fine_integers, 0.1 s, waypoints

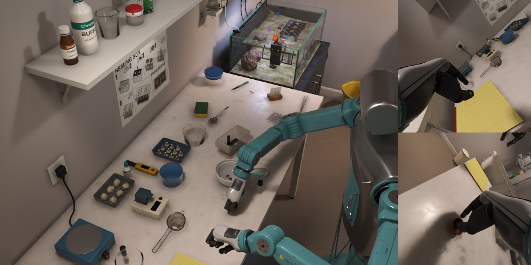R 574 12 24, 16 -6 -98, 33 94 0, 6, tips 15 31 125, 16 62 125, 6 44 74. L 599 324 196, 30 -11 -95, -89 33 -32, 9, tips 15 -30 124, 15 -64 125, 7 -44 74. Base. Camera 530 1102 1288, 12 -77 -63, -99 -14 -2
57386,1216,2371,4923,29272,-433,636,1489,3130,12454,1566,6178,12537,629,4355,7402,59935,32410,19638,-16787,24007,-3937,904,1527,-2980,12424,1533,-6368,12538,656,-4401,7431,0,0,0

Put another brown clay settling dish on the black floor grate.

57464,1198,2266,4930,29284,-424,0,1492,3723,12453,1566,5690,12534,626,4347,7404,60023,32415,19585,-16734,24008,-3955,882,1526,-2959,12427,1538,-6289,12564,654,-4393,7420,-1,-65,-1
